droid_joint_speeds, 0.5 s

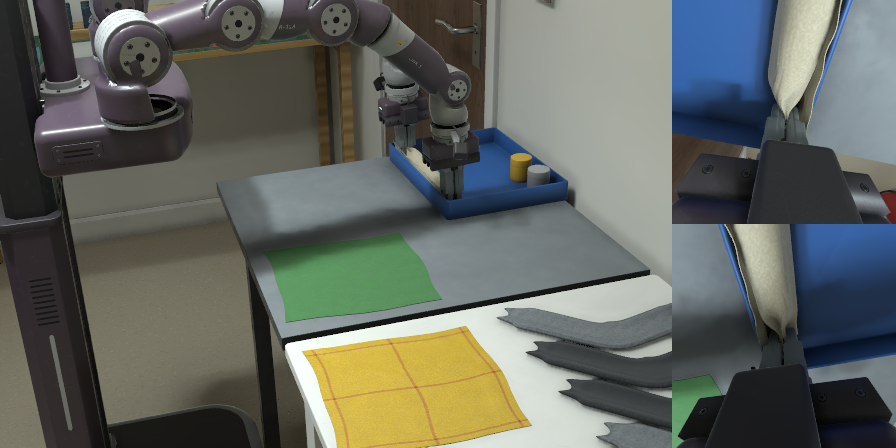R joints -7 79 4 48 1 45 -86, 612 -124 30, 4 1 -100, 100 3 4, 7. L joints -6 75 11 48 -1 43 -81, 606 129 30, 5 0 -100, -100 -3 -5, 6. Torso joints 772. Base. Camera 18 -1647 766, 21 88 -43, 97 -25 -5

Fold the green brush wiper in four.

[0.00, 0.10, -0.06, -0.13, 0.00, 0.10, 0.00, 0.73, 0.00, 0.07, -0.05, -0.08, -0.01, 0.05, 0.00, 0.73, 0.000, 0.000, 0.000, 0.000]
